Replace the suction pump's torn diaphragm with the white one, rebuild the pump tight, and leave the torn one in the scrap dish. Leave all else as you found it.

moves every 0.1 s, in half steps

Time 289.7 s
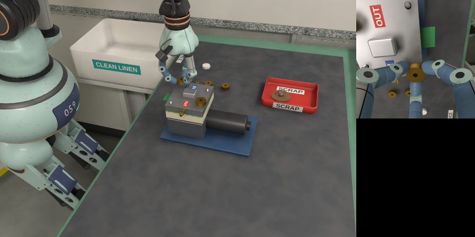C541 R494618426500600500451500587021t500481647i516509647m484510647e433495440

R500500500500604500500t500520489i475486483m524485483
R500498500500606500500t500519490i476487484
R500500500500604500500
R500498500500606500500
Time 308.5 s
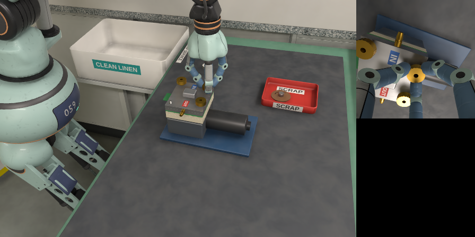C541 R510617417500600500581500442019t500483647i515508646m485510646e443503436

R500498500500610500500
R500498500500610500500m519486488
R500498500500610500500
R499498498502612499500
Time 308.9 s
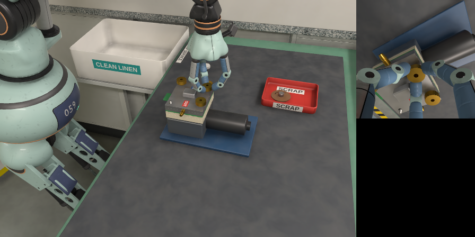C541 R510617417500600500522500402019t500483647i515508646m485510646e443503436

R499500498502610499500
R499500498500610500500
R500500500500610500500t500515493i482493491m514487491
R498498501500610500500t500516492i480492489m517487489
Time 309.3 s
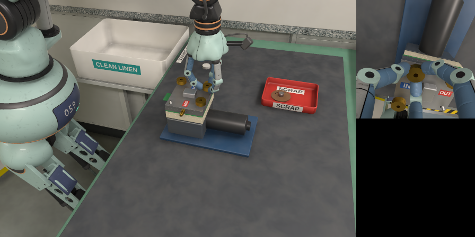C541 R510617417500600500434500425019t500483647i516508646m485509646e443503436

R498498501500608500500t500517491i479491488m518486488
R498498501500610500500
R498498501500604500500
R498498501500566500500
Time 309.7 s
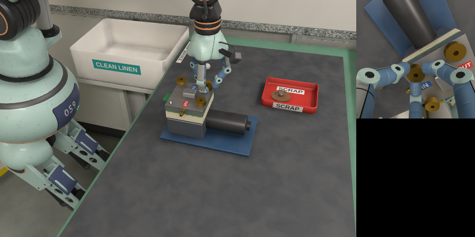C541 R510617417500600500400500496019t500483647i515508646m485509646e443503436

R498498501500522500500
R498498501500504500500
hold
hold
